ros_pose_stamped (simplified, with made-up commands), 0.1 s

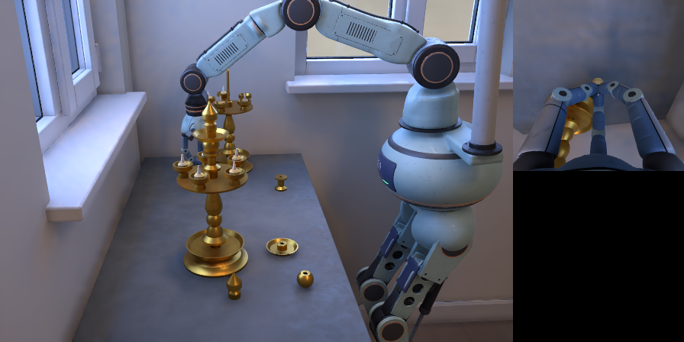R 625 -109 73, 1 -6 -100, 77 -63 4, 2, tips 0 -10 146, 8 4 146, -7 4 146. Base. Camera 525 1345 648, -5 -92 -39, -100 5 -1
pose: {position: {x: 0.6247, y: -0.1086, z: 0.0729}, orientation: {x: 0.904, y: 0.426, z: -0.008, w: 0.028}}
gripper: {position: 0.0018}
thumb: {thumb_x: 0.0000, thumb_y: -0.0095, thumb_z: 0.1463}
index: {index_x: 0.0076, index_y: 0.0043, index_z: 0.1461}
middle: {middle_x: -0.0073, middle_y: 0.0042, middle_z: 0.1461}
base: {forward: 0.0000, left: 0.0000, turn_left: 0.000}

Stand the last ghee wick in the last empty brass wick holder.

pose: {position: {x: 0.6258, y: -0.1047, z: 0.1218}, orientation: {x: 0.904, y: 0.426, z: -0.009, w: 0.027}}
gripper: {position: 0.0000}
thumb: {thumb_x: 0.0000, thumb_y: -0.0058, thumb_z: 0.1445}
index: {index_x: 0.0019, index_y: 0.0016, index_z: 0.1428}
middle: {middle_x: -0.0019, middle_y: 0.0006, middle_z: 0.1428}
